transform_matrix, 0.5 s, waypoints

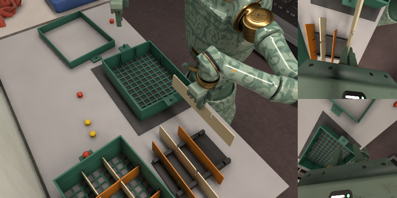R 468 -174 206, 0 0 -100, -50 -87 0, 34. L 402 364 176, 1 0 -100, -100 -9 -1, 3. Base. Camera 833 782 935, -29 -55 -79, -88 47 0
right matrix: 0.869 -0.495 -0.001 0.468 -0.495 -0.869 0.000 -0.174 -0.001 0.001 -1.000 0.206; gripper: 0.034
left matrix: 0.091 -0.996 0.006 0.402 -0.996 -0.091 0.004 0.364 -0.003 -0.006 -1.000 0.176; gripper: 0.003
base: 0.000 0.000 0.000

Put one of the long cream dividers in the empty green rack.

right matrix: 0.483 -0.875 -0.001 0.499 -0.875 -0.483 -0.008 -0.348 0.006 0.005 -1.000 0.166
left matrix: 0.081 -0.997 0.011 0.408 -0.997 -0.081 0.000 0.172 0.000 -0.011 -1.000 0.158; gripper: 0.000
